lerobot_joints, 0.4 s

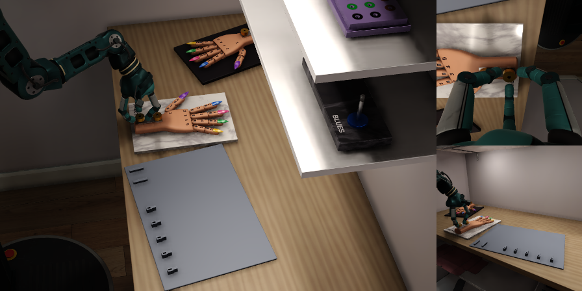R joints -38 9 79 -38 -74 -107, 414 177 74, -1 -1 -100, -87 49 1, 33, tips 0 -25 152, 21 12 152, -21 12 153. Torso joints 828. Base. Camera 401 -1238 1389, 12 69 -72, 99 -16 0
{"j1.pos": -37.6, "j2.pos": 9.0, "j3.pos": 78.8, "j4.pos": -37.7, "j5.pos": -74.2, "j6.pos": -107.2, "grip.pos": 22, "thumb_x.pos": 0.0, "thumb_y.pos": -24.7, "thumb_z.pos": 152.3, "index_x.pos": 21.4, "index_y.pos": 12.4, "index_z.pos": 152.2, "middle_x.pos": -21.4, "middle_y.pos": 12.3, "middle_z.pos": 152.7, "t1.pos": 828.1, "forward.pos": 0.0, "left.pos": 0.0, "turn_left.pos": 0.0}

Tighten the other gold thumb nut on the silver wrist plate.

{"j1.pos": -31.1, "j2.pos": 2.7, "j3.pos": 85.2, "j4.pos": -15.0, "j5.pos": -50.5, "j6.pos": -156.4, "grip.pos": 20, "thumb_x.pos": 0.0, "thumb_y.pos": -21.7, "thumb_z.pos": 152.3, "index_x.pos": 19.4, "index_y.pos": 11.4, "index_z.pos": 152.2, "middle_x.pos": -18.4, "middle_y.pos": 10.3, "middle_z.pos": 152.7, "t1.pos": 828.1, "forward.pos": -0.1, "left.pos": 0.0, "turn_left.pos": 0.0}
